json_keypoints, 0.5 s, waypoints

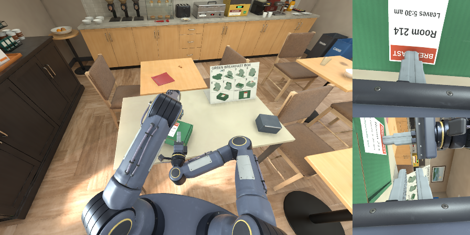R 475 60 146, 99 11 0, 0 0 100, 14. L 612 110 88, 0 -1 -100, 24 97 0, 0. Base. Camera 50 11 779, 65 10 -75, 15 -99 0
{"right": {"points": [355.5, 46.6, 146.7, 474.7, 60.1, 129.1, 474.8, 60.1, 163.3]}, "left": {"points": [611.9, 111.0, 207.7, 614.7, 120.1, 87.6, 609.9, 100.7, 87.7]}, "base": [0.0, 0.0, 0.000]}

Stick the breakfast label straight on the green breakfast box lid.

{"right": {"points": [354.3, 27.3, 167.8, 473.5, 40.2, 150.4, 473.6, 40.2, 184.6]}, "left": {"points": [612.3, 110.6, 203.9, 614.6, 119.7, 83.9, 609.8, 100.3, 84.0]}, "base": [0.0, -0.1, 0.000]}
